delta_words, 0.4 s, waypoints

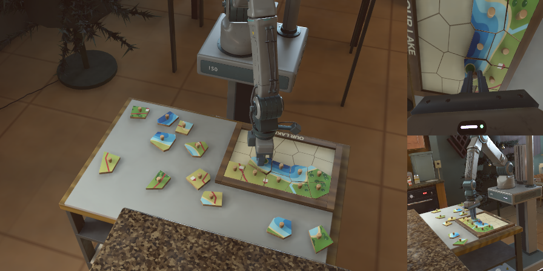R 170 1033 886, 0 100 0, 0 0 -100, 11. Base. Camera 1864, 0 72 69, 100 0 0

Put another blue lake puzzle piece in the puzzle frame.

R right 1 down 5 near 1 tipaway 0 close 11 B500500500
